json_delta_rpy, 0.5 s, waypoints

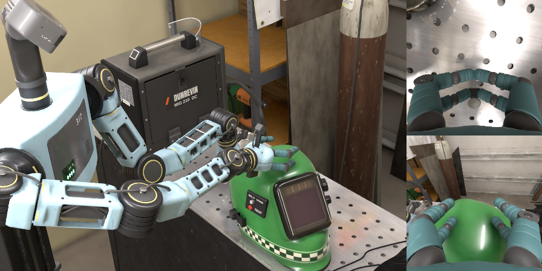R 535 332 265, 47 83 -30, 87 -50 -3, 64, tips 19 -40 131, 19 40 131, -19 40 131, -19 -40 131. L 359 533 31, 8 16 -98, 88 -47 -1, 0, tips 19 6 108, 19 -7 109, -19 -13 109, -19 13 109. Camera 737 -1091 1181, -24 83 -51, 97 24 -7

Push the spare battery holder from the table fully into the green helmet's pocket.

{"right": {"position": {"x": 1.2, "y": 0.6, "z": -6.8}, "rotation": {"roll": -0.3, "pitch": 0.3, "yaw": -0.2}, "thumb": {"thumb_x": 0.0, "thumb_y": -0.2, "thumb_z": 0.0}, "index": {"index_x": 0.0, "index_y": 0.3, "index_z": 0.0}, "middle": {"middle_x": 0.0, "middle_y": -8.0, "middle_z": 1.0}, "ring": {"ring_x": 0.0, "ring_y": 0.2, "ring_z": 0.2}}, "left": {"position": {"x": 12.5, "y": -32.1, "z": 133.8}, "rotation": {"roll": 23.9, "pitch": -3.4, "yaw": 8.7}, "thumb": {"thumb_x": 0.0, "thumb_y": -2.0, "thumb_z": -1.0}, "index": {"index_x": 0.0, "index_y": 1.1, "index_z": -1.0}, "middle": {"middle_x": 0.0, "middle_y": 1.9, "middle_z": -1.3}, "ring": {"ring_x": 0.0, "ring_y": -1.9, "ring_z": -1.3}}}
